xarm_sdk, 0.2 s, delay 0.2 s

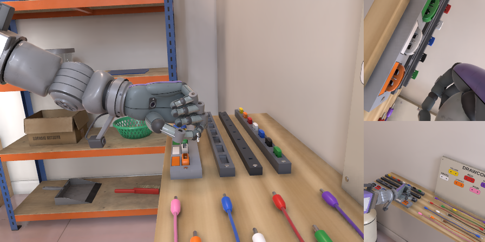R 673 163 68, 77 -56 -31, 59 81 -1, 0, tips 17 40 104, 20 53 102, 7 34 79, -8 30 71, -17 31 64. Base. Camera 740 -242 212, -22 94 -28, 98 21 -5
arm.set_servo_cartesian([672.9, 163.5, 68.0, -178.7, 72.1, 145.0])
arm.set_gripper_position(0)
arm.move_thumb(17.5, 39.8, 104.0)
arm.move_index(19.8, 52.6, 102.3)
arm.move_middle(7.0, 34.1, 78.5)
arm.move_ring(-7.8, 29.7, 71.4)
arm.move_little(-17.2, 31.1, 63.9)
base.move(0.0, 0.0, 0.0)

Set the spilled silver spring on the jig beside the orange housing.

arm.set_servo_cartesian([667.7, 165.4, 44.9, -172.5, 76.0, 152.6])
arm.move_thumb(17.6, 41.5, 103.1)
arm.move_index(19.8, 51.5, 101.5)
arm.move_ring(-7.9, 29.5, 69.9)
arm.move_little(-16.6, 31.1, 65.1)
base.move(0.1, 0.0, 0.0)
